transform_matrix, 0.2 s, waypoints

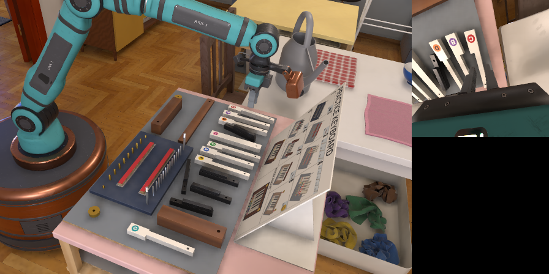R 869 259 66, 0 0 -100, -4 100 0, 20. Camera 1153 -713 731, -32 70 -64, 88 47 8
matrix: -0.999 -0.038 -0.002 0.869 -0.038 0.999 0.000 0.259 0.002 0.000 -1.000 0.066; gripper: 0.020

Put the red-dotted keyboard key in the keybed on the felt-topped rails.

matrix: -1.000 -0.026 0.000 0.869 -0.026 1.000 -0.001 0.259 0.000 -0.001 -1.000 0.056
